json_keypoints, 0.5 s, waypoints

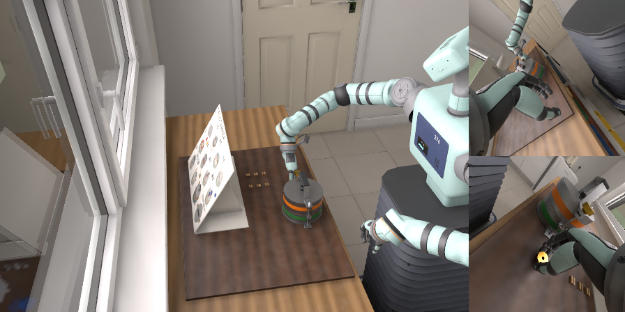R 460 -262 826, 0 0 -100, 14 99 0, 20, tips 13 21 105, 21 54 106, 5 54 106. L 351 217 966, 0 0 -100, -9 100 0, 30, tips 13 -18 105, 20 -60 105, 5 -61 105. Base. Camera 817 1013 1954, -8 -79 -61, -99 14 -4
{"right": {"points": [459.5, -262.4, 946.3, 456.7, -282.4, 826.3, 462.5, -242.5, 826.3], "thumb": [12.9, 20.8, 105.2], "index": [20.5, 53.5, 106.0], "middle": [5.4, 53.9, 106.0]}, "left": {"points": [350.4, 217.4, 1085.6, 348.4, 241.8, 965.6, 352.9, 192.2, 965.7], "thumb": [12.9, -18.2, 104.9], "index": [19.8, -60.3, 105.2], "middle": [5.0, -61.0, 105.5]}, "base": [0.0, 0.0, 0.000]}

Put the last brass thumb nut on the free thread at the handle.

{"right": {"points": [469.7, -261.4, 962.2, 467.9, -273.5, 842.2, 471.2, -249.2, 842.2], "thumb": [13.9, 31.8, 102.2], "index": [19.2, 47.7, 103.8], "middle": [5.4, 49.5, 103.5]}, "left": {"points": [350.4, 217.1, 1085.6, 348.4, 241.6, 965.5, 352.8, 192.0, 965.7], "thumb": [12.8, -18.3, 104.9], "index": [19.8, -60.3, 105.1]}, "base": [-0.1, 0.0, 0.000]}
